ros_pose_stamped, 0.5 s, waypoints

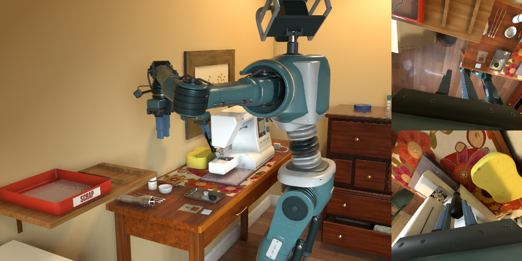R 518 -300 943, -29 -15 -94, 82 -55 -16, 25. L 358 328 1095, 1 -1 -100, 1 -100 1, 24. Base. Camera -365 1397 1382, 48 -85 -21, -87 -49 -2
right_pose: {position: {x: 0.5180, y: -0.2997, z: 0.9426}, orientation: {x: -0.866, y: -0.473, z: 0.166, w: 0.003}}
right_gripper: {position: 0.0253}
left_pose: {position: {x: 0.3583, y: 0.3280, z: 1.0952}, orientation: {x: 1.000, y: 0.003, z: 0.003, w: 0.003}}
left_gripper: {position: 0.0243}
base: {forward: 0.0000, left: 0.0000, turn_left: 0.000}

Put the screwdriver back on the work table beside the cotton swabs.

right_pose: {position: {x: 0.5166, y: -0.3004, z: 0.9440}, orientation: {x: -0.838, y: -0.519, z: 0.164, w: 0.014}}
right_gripper: {position: 0.0003}
left_pose: {position: {x: 0.3583, y: 0.3275, z: 1.0950}, orientation: {x: 1.000, y: 0.003, z: 0.003, w: 0.002}}
left_gripper: {position: 0.0248}
base: {forward: -0.0002, left: -0.0001, turn_left: 0.000}
